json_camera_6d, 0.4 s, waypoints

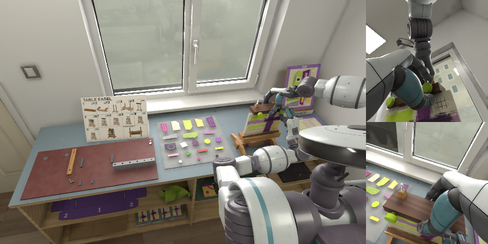R 503 -87 1299, -35 75 56, -23 -65 73, 54, tips 21 14 153, 29 88 154, 6 89 154. L 579 -56 1272, -23 -64 73, 15 72 68, 37, tips 21 -29 153, 34 -87 154, 9 -86 154. Base. Camera 1112, 2 -75 -67
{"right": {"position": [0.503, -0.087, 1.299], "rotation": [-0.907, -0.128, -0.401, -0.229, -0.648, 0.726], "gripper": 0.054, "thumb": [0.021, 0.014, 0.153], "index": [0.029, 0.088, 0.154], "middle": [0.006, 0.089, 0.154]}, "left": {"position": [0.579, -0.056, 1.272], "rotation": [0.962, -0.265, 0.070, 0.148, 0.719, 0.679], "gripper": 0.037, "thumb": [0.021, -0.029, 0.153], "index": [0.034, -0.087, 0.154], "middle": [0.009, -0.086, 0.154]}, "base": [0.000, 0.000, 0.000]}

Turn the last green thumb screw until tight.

{"right": {"position": [0.503, -0.087, 1.299], "rotation": [-0.908, -0.129, -0.399, -0.227, -0.649, 0.726], "gripper": 0.039, "thumb": [0.025, 0.050, 0.147], "index": [0.029, 0.067, 0.150], "middle": [0.006, 0.078, 0.151]}, "left": {"position": [0.579, -0.056, 1.272], "rotation": [0.960, -0.270, 0.076, 0.148, 0.718, 0.680], "gripper": 0.029, "thumb": [0.021, -0.034, 0.153], "index": [0.034, -0.083, 0.154], "middle": [0.009, -0.081, 0.154]}, "base": [0.000, 0.000, 0.000]}
